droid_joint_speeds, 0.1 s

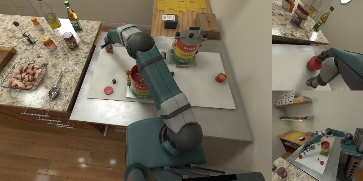R joints -23 63 62 16 0, 743 310 65, 4 2 -100, 92 39 4, 66, tips 15 6 125, 24 87 125, 6 87 125. Torso joints 712. Base. Head -4 62. Camera 0 167 765, 47 -3 -88, -7 -100 0

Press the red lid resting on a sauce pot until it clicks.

[0.00, -0.09, 0.06, 0.03, 0.00, 0.30, 0.000, 0.000, 0.000, 0.000, 0.000, 0.000, 0.000, 0.000, 0.000, 0.000, 0.000, 0.000, 0.00, 0.00, 0.00]
